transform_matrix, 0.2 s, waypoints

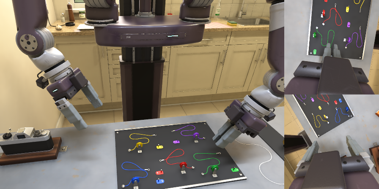R 392 -233 141, 17 44 -88, 94 -34 1, 94. L 471 140 56, -3 -49 -87, -100 5 1, 11. Base. Camera 825 -155 454, -85 14 -52, 16 99 1
right matrix: 0.296 0.940 0.169 0.392 0.829 -0.341 0.444 -0.233 0.475 0.009 -0.880 0.141; gripper: 0.094
left matrix: -0.040 -0.999 -0.029 0.471 -0.868 0.049 -0.494 0.140 0.495 0.005 -0.869 0.056; gripper: 0.011
base: 0.000 0.000 0.000

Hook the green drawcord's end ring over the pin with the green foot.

right matrix: 0.296 0.940 0.169 0.392 0.829 -0.340 0.444 -0.233 0.475 0.009 -0.880 0.141
left matrix: -0.040 -0.999 -0.021 0.471 -0.868 0.045 -0.495 0.139 0.495 -0.001 -0.869 0.041
